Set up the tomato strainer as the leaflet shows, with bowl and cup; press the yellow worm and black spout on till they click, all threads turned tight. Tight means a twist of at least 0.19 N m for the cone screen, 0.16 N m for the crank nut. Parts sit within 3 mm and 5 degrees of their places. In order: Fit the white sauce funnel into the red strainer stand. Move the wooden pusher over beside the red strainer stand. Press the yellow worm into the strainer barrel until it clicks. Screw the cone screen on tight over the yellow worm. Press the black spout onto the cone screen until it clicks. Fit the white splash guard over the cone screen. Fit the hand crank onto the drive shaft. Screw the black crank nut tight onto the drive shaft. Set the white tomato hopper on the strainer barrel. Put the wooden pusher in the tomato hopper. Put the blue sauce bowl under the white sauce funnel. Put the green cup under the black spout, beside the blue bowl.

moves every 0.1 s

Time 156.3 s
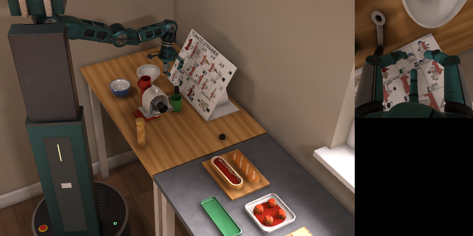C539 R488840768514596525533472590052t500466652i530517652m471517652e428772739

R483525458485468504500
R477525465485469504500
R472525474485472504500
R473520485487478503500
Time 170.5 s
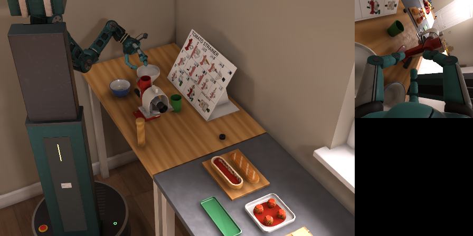C539 R451822763546541421435455439047t500469652i527516653m473516652e381809739

R519482559524495519500
R518481558524494520500
R516481555524494520500
R515482550524494518500
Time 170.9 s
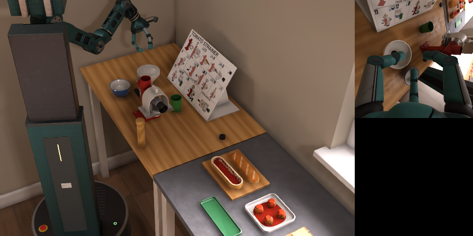C539 R458815789533577445454462420046t500469652i527516653m473516652e395793755

R512486539519495514500
R508490526513496509500
R504495512507498505500
hold
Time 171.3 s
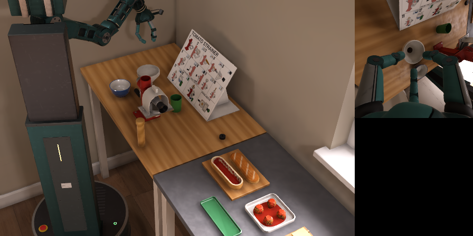C539 R460811799525588459462470412046t500469652i527516653m473516652e403783758

hold
R500501500
hold
R500500500
hold
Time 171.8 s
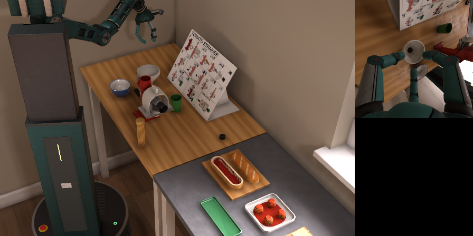C539 R460812799525588460462471412046t500469652i527516653m473516652e403783758

hold
hold
B501500497
B502500490
B504500483
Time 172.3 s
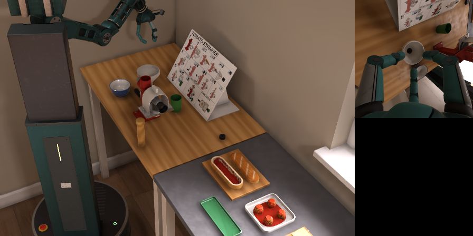C539 R462812797525588459460471413046t500469652i527516653m473516652e404783758

B505500476
R501500500 B506500470
B508500463
R501500499 B510500457
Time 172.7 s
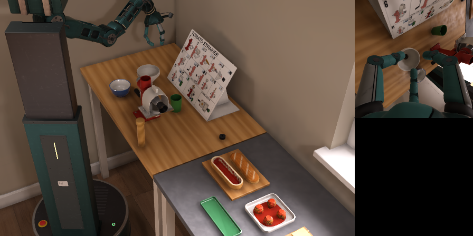C539 R473811790520588457452471417046t500469652i527516653m473516652e410783757

B511500451
B511499446
B513499441
R500500499 B514499437
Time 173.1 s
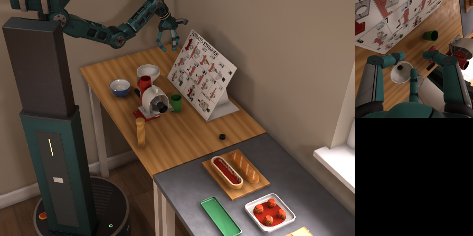C539 R490812775513588454439471427046t500469652i527516653m473516652e422783753

B515499433
B515499429
B516499426
B517499423
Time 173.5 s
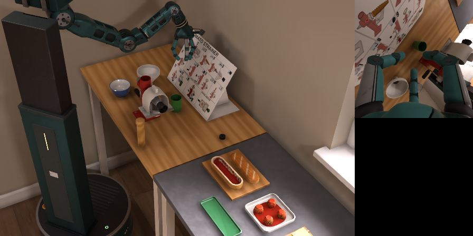C539 R507812752502588452424471442046t500469652i527516653m473516652e436783746

R501500499 B518499420
B518498418
B518498416
B518498417
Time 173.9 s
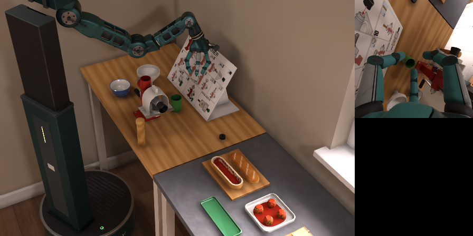C539 R520812721490588453412470463046t500469652i527516653m473516652e450783733

B518498418
B518498418
B518498419
B518498421
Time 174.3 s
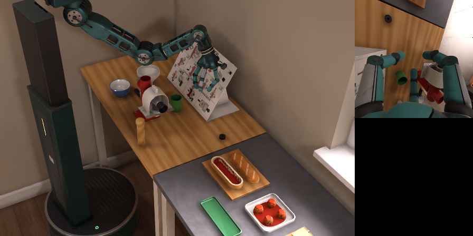C539 R525812688479588457405471486046t500469652i527516653m473516652e460783718

B517498423
B516498426
B516499429
B515499433
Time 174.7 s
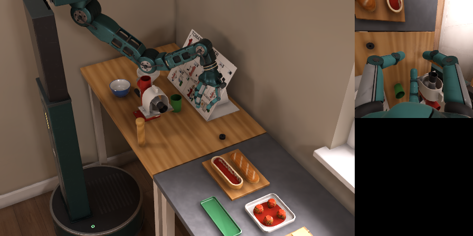C539 R523812659470588463405471508046t500469652i527516653m473516652e466783702

B514499436
R500500501 B513499441
B512499446
B510499451
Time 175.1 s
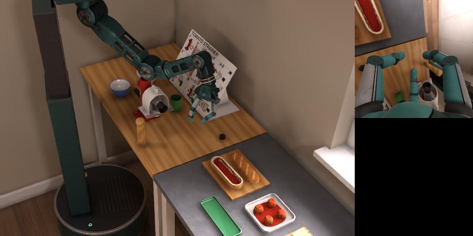C539 R516812637464588469408471525046t500469652i527516653m473516652e468783689

B509499457
R499499501 B508499463
B506499469
B505499476
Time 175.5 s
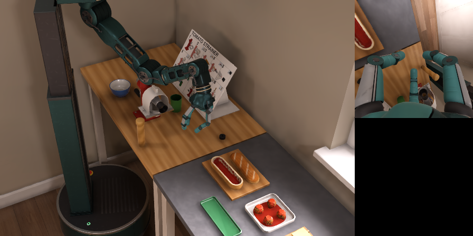C539 R510812624461588473411471534046t500469652i527516653m473516652e468783680

R500500501 B504499482
R501500501 B502499489
hold
hold
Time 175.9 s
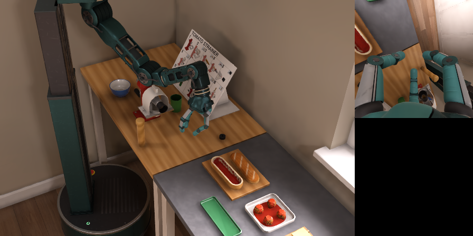C539 R509812621460588474412470537046t500469652i527516653m473516652e468783678

hold
R509507507502496497500t500497501i503502500m498501501 B500500500
R520516515504492493500
R529525523506489490500t500497500m498501500
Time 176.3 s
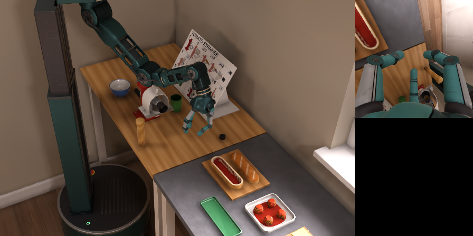C539 R515816626468591475407475528051t500466653i529517653m471517653e467785679

R535530528508487488500
R537532532508486487500
R536533534509485488500
R535534537509486490500
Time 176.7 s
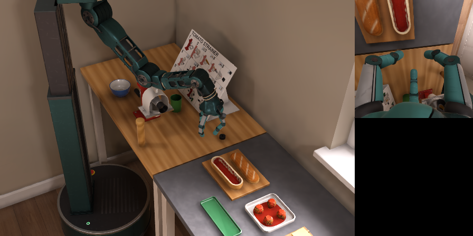C539 R531831641489598483401489505053t500465652i530517653m471517652e466790684

R534533538509487493500
R531533541508487496500
R528533542508488497500
R524532542507490497500
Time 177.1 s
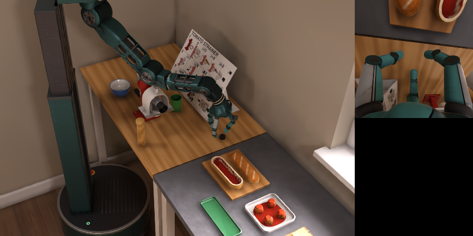C539 R544846659496600494401495486053t500465652i530517653m471517652e469790689

R519529539506491497500
R513523530504493497500
R507516520503496497500
R503509510
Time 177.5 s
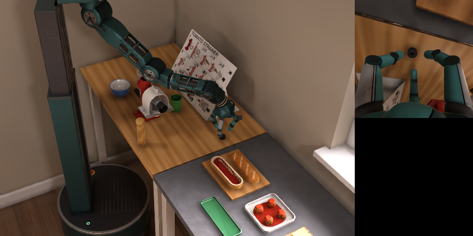C539 R549855671500600500403500477053t500465652i530517653m471517652e471789693

hold
hold
hold
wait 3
R501508500
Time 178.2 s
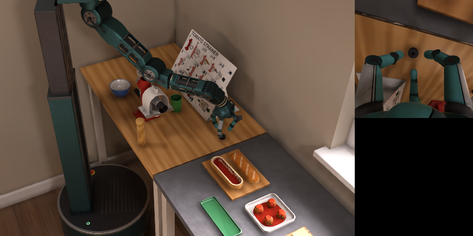C539 R549855671500600500403500477053t500465652i530517653m471517652e471789693

R502516499
R502518499
R501517500
R500513500
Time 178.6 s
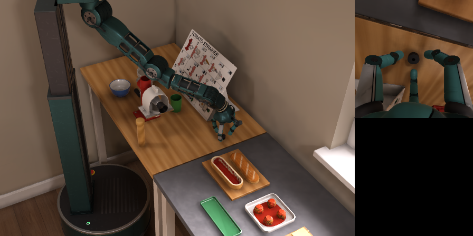C539 R549862671500600500403500477053t500465652i530517653m471517652e474785692

R500509500
R500505500
hold
hold
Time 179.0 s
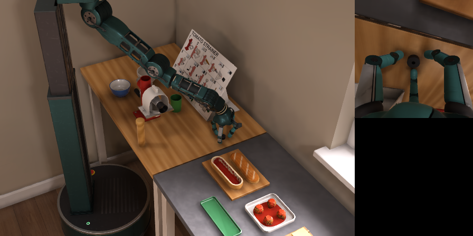C539 R549865671500600500403500477053t500465652i530517653m471517652e476783691

hold
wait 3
Rt500505500i494497499m504497500
Rt500511500i490494499m509495500
Rt500512500i489494500m510494500
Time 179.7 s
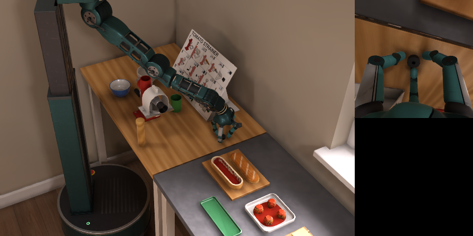C539 R549865671500600500403500477040t500472652i524514652m476514652e475783691

Rt500511500i490494500m510494500
Rt500509497i488493495m512493495
Rt500501500i499499500m501499500
Rt500508497i489494495m510494495
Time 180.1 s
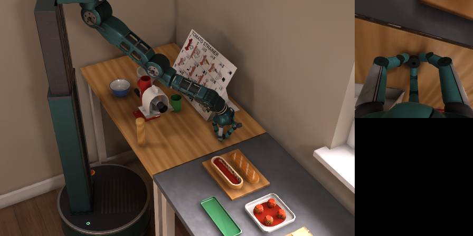C539 R549865671500600500403500477026t500479652i518511652m481511652e475783691

Rt500522489i474485483m526485483
Rt500534478i460477466m540477466
Rt500533478i461477465m540477465
Rt500530480i463479469m539477467
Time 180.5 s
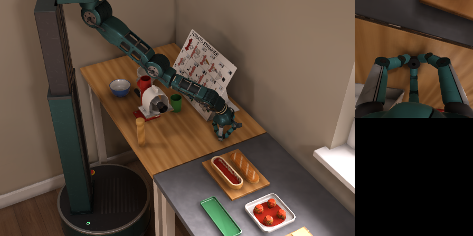C539 R549865671500600500403500477021t500482651i515509651m482510651e475783691

Rt500529482i465480471m538478470
R501495500t500528482m537478470
R501487500t500528483i465480472
R500479500500499500500
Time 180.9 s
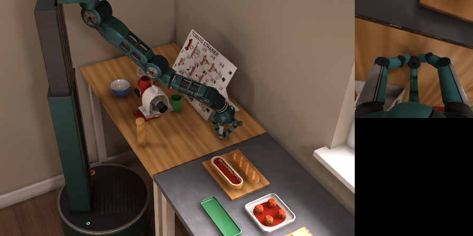C539 R550861671500600500403500477021t500482651i516509651m482510651e474785692

R499474500
R500466501497496503500
R501457503492490508500
R501448505487485512500t500527483i466481473
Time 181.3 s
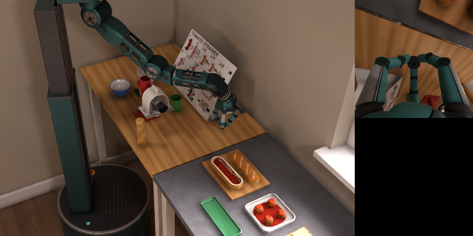C539 R550845671494599491406491467021t500482651i516509651m482510651e474787694

R500442506483481514500
R499441508481480515500
R497442508481481514500i465481472
R496451507484484512500
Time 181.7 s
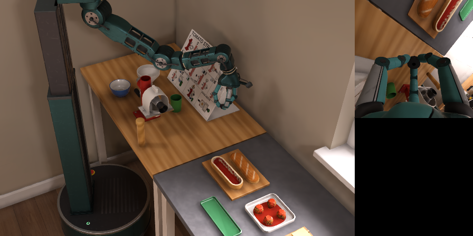C539 R548819674482590461422462449021t500482651i516509651m482510651e482778701

R497465505488488509500t500528483i465481472m538478469
R499480503493493506500i465481472
R500491501i465481472
Ri465482472
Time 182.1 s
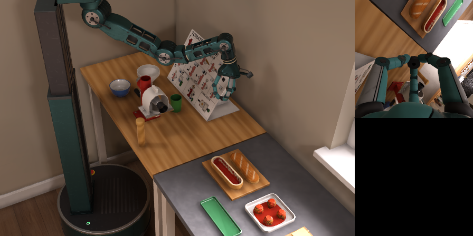C539 R548812674480585451430453447021t500482651i516509651m482510651e485775705

Ri465482472m537478469
Ri465482473
Ri465482473
Ri465482473m537478470
Rt499527484i465482473
Ri465482473
Ri465483473
Ri465483473
Ri465483474 B497500503
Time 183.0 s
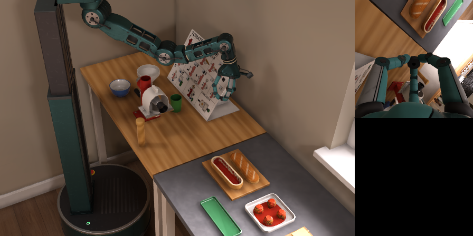C539 R548812674480585451430453447021t500482651i516509651m482510651e485775705

Rt499527484i465483474 B489500511
Rt499527484i465483474 B478500523
R497498501t499527484i465483474 B466499536
R495497502t499527484i465483474 B456498546
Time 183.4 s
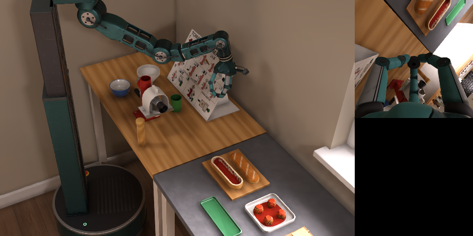C539 R542813684483585450434452442021t500482651i516509651m482510651e477775710

Rt499527484i465483474 B447498554
Rt499527484i465483474 B441497559
R499499499t499527484i465484474 B438496565
R500500499500499500500t499527484i465484474 B436496567
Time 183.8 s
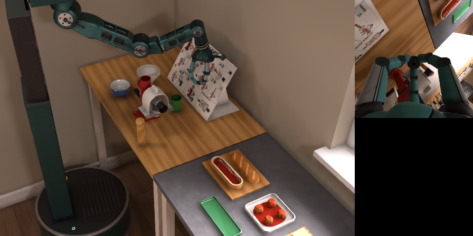C539 R520812707493585448445453431021t500482651i516509651m482510651e452775721

Rt499527484i465484474 B436496565
Rt499527484i465484474 B439496563
Rt499527484i465484474m537478469 B445497558
Rt499527484i465484474 B452497549
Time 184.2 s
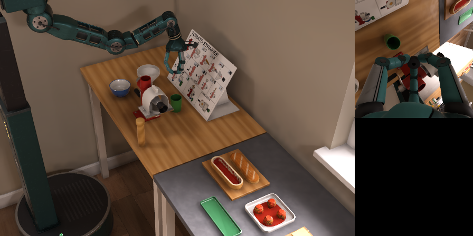C539 R492811727504585447460453421021t500482651i516509651m482510651e424775727

Rt499527484i465484474 B460498540
Rt499527484i465484474 B471499529
R503502500t499527484i465484474 B483499517
R503502499t499527484i465484474 B493499507
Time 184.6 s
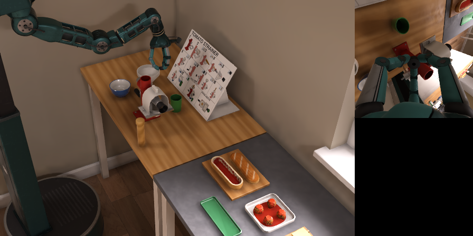C539 R478811733509585448468453418021t500482651i516509651m482510651e409775728

Rt499527484i465484474
Rt499527484i465484474
R501500501500501500500t499526484i465484474m538478468
Rt499526484i465484474
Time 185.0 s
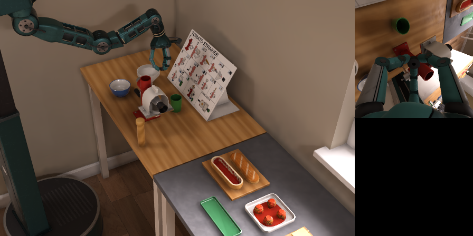C539 R479812733508585448468452418021t500482651i516509651m482510651e409775727

Rt499527484i465484474
Rt499527484i465484474
Rt499527484i464484474m538477467
Rt499527484i464484474
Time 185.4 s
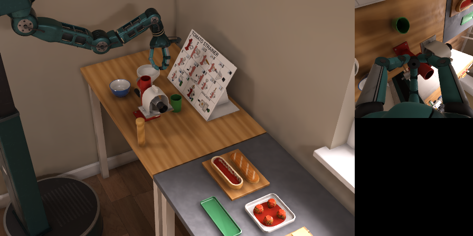C539 R478812734508585448467453418021t500482651i516509651m482510651e409775727

Rt499527484i465484474m538478468
R498500501498499500500t499527484i465485474 B500500500
R491503504492496501500t499526484i465485474m537478469
R483507509485493502500t499526484i465485474m538478468
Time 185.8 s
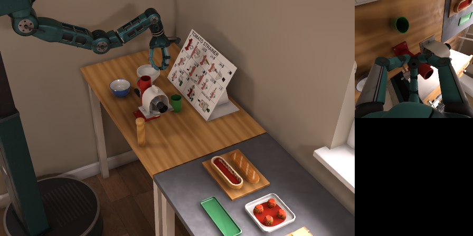C539 R477812734509582444470448420021t500482651i516509651m482510651e408776729

R475511514478489503500t499526485i465485475
R468513516473487503500t499526484i465485474m539477467
R465515516470485503500t499527484i464485474
R464515515470485503500t499527484i465485474m538478468
